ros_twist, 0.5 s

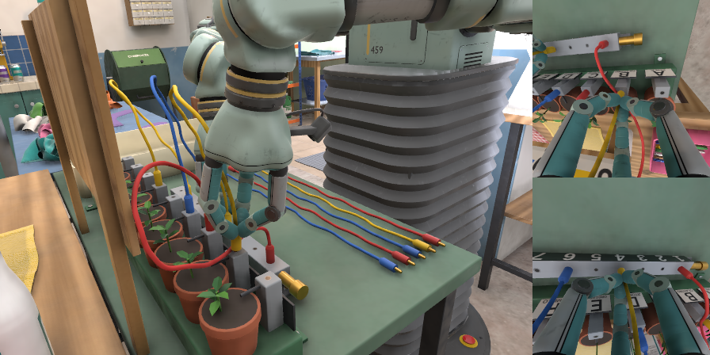R 575 42 69, 10 19 -98, 39 89 22, 1, tips 0 -6 145, 10 4 146, -9 3 147. L 648 219 136, 9 -19 -98, -40 89 -21, 1, tips 0 6 144, 9 -4 146, -9 -3 146. Base. Camera 826 552 348, -51 -77 -38, -82 57 -5

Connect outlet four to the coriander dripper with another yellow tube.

right_twist: {linear: {x: -0.001, y: -0.001, z: -0.031}, angular: {x: 0.00, y: 0.00, z: 0.00}}
right_gripper: {position: 0.000}
right_thumb: {thumb_x: 0.000, thumb_y: 0.000, thumb_z: 0.000}
right_index: {index_x: 0.000, index_y: 0.000, index_z: 0.000}
right_middle: {middle_x: 0.000, middle_y: 0.000, middle_z: 0.000}
left_twist: {linear: {x: 0.000, y: -0.001, z: -0.029}, angular: {x: 0.00, y: 0.00, z: 0.00}}
left_gripper: {position: 0.000}
left_thumb: {thumb_x: 0.000, thumb_y: -0.008, thumb_z: -0.004}
left_index: {index_x: -0.010, index_y: 0.007, index_z: -0.007}
left_middle: {middle_x: 0.011, middle_y: 0.006, middle_z: -0.007}
cmd_vel: {linear: {x: 0.000, y: 0.000}, angular: {z: 0.000}}
